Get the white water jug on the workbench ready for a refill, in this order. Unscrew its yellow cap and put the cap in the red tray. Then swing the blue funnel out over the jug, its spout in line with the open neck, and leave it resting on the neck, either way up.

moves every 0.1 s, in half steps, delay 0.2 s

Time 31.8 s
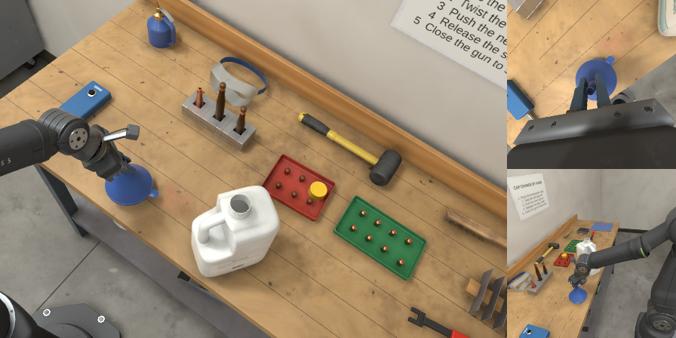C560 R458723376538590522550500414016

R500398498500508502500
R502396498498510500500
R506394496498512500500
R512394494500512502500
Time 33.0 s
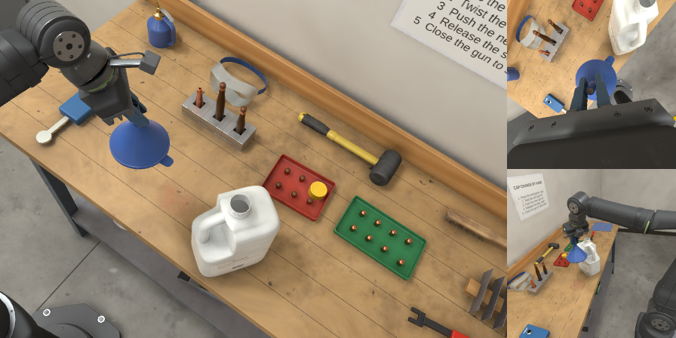C560 R476662365540591511525501403016

R591486450498512498500
R595494446500514498500
R593502446500514498500
R591506446500512498500
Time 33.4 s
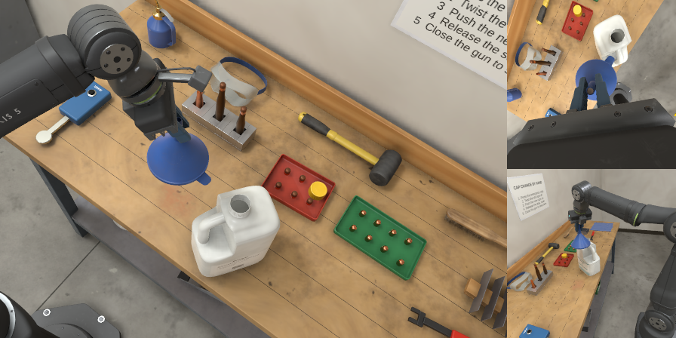C560 R499658352542591506513500401016

R587508450500510498500
R581508454500510498500
R565508464500508498500
R547504473500506498500
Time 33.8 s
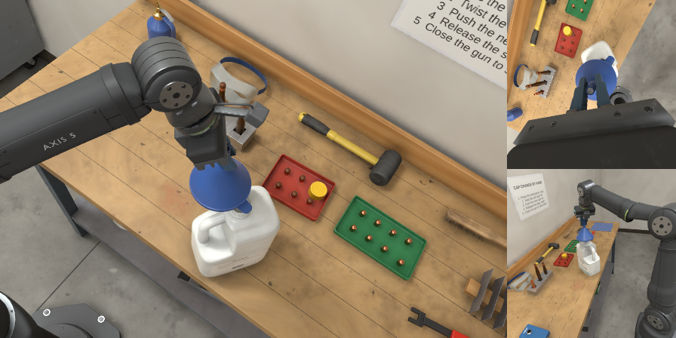C560 R516660342542591503506500400016

R522502489
hold
hold
hold
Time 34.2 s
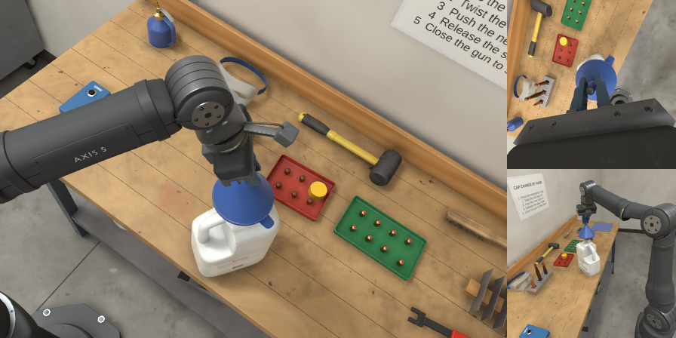C560 R522660339543590502503500400016

hold
R500516500
R500532500
R500544500
R498552500
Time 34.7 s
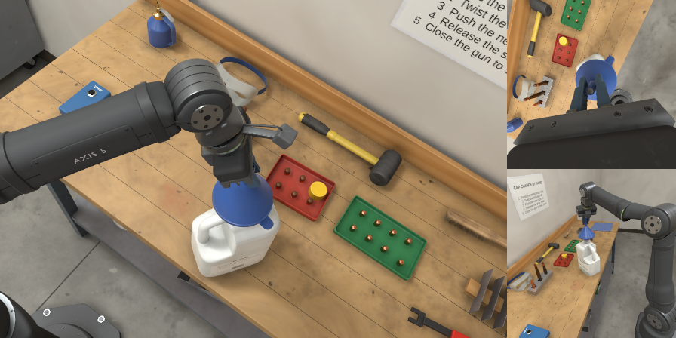C560 R522664339543590502503500400016

R498554500
R500548500
R500536500
R500522500
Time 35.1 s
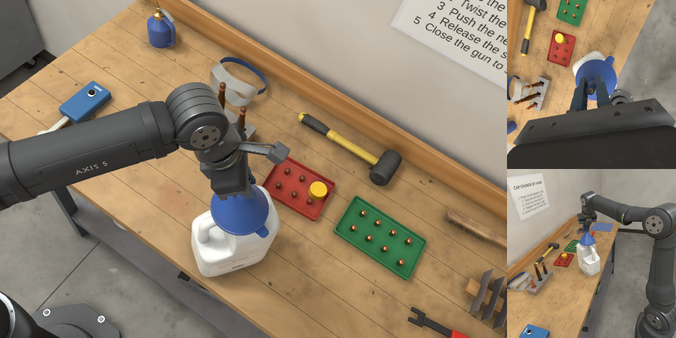C560 R522676339543590502504500400016

R500510500
hold
hold
R500502500498500500534
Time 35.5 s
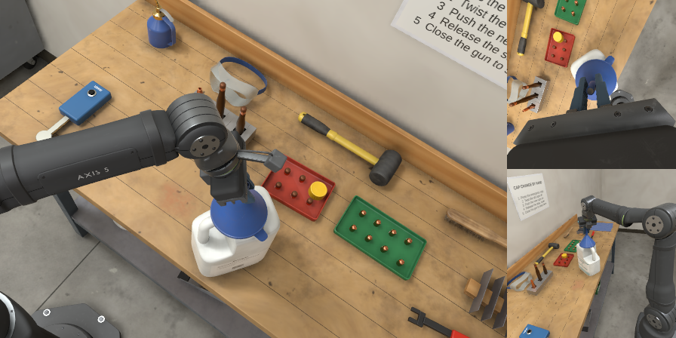C560 R522678339543590502504501400016

hold
hold
hold
hold
hold
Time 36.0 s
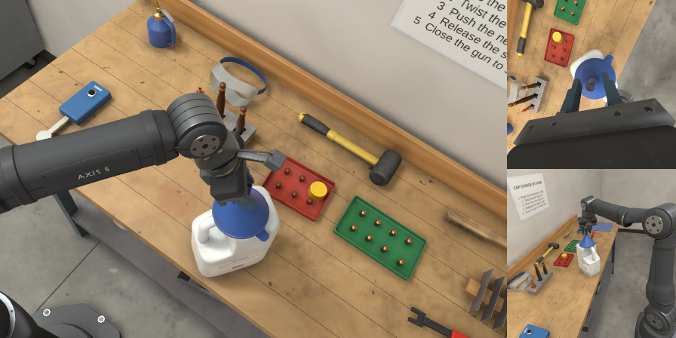C560 R522679339543590501503500400050

R498492500
R496478500
R492462500
R486446500
R482434500
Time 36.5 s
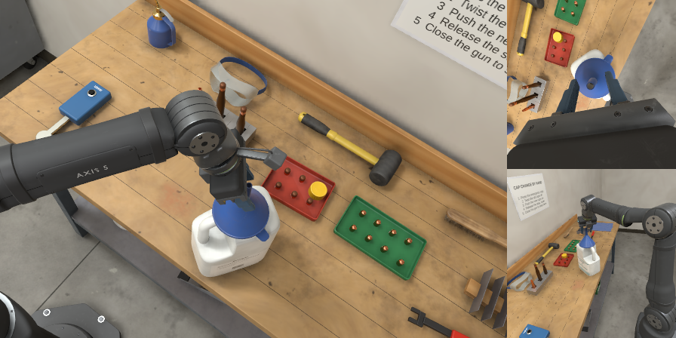C560 R521675339543590501504500400050

R480430498
R476430497
R472428499
R476440501
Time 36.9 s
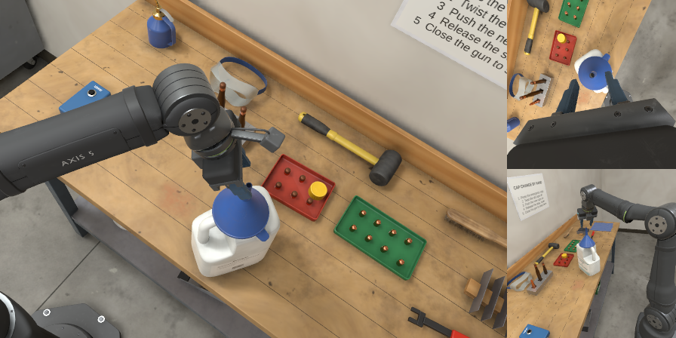C560 R517661338543590501503500400050

R482456500
R490474500
R496488500
hold
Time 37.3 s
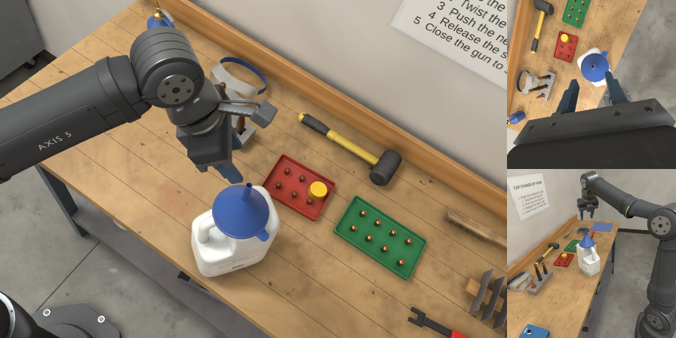C560 R512649338543590501503500400050

hold
hold
hold
hold
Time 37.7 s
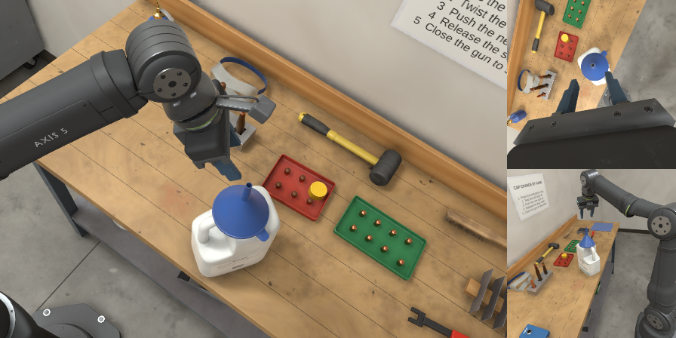C560 R512648338543590501504500400050

hold
hold
hold
hold
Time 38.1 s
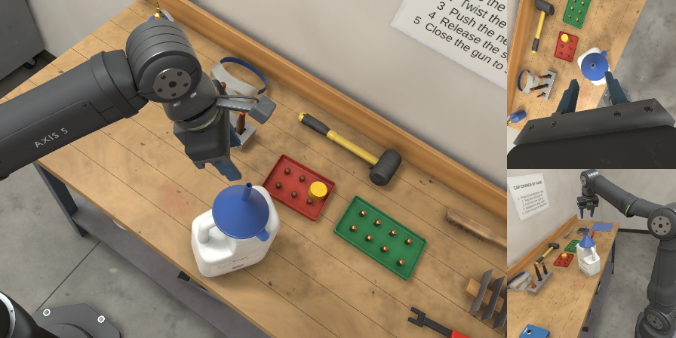C560 R512648338543590501504500400050

hold
hold
hold
hold
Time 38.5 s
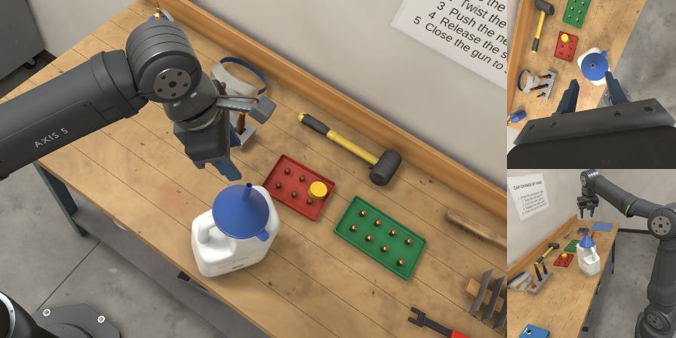C560 R512648338543590501504500400050

done
